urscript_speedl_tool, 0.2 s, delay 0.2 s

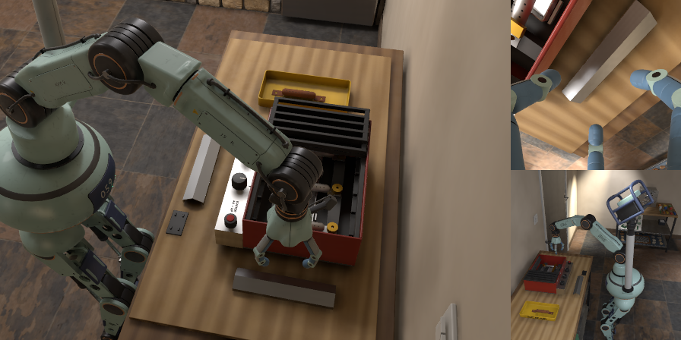R 63 955 565, -1 100 1, -4 1 -100, 80, tips 0 -49 147, 41 24 146, -42 24 147. Base. Camera 1954, 0 77 63, 100 0 0

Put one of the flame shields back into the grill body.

speedl(in_tool([0.000, 0.016, 0.164, -0.03, -0.01, 0.07]), a=5)
rq_move(110)
set_thumb([0.000, 0.000, 0.000])
set_index([0.000, 0.000, 0.000])
set_middle([0.000, 0.000, 0.000])
set_base([0.000, 0.000, 0.00])
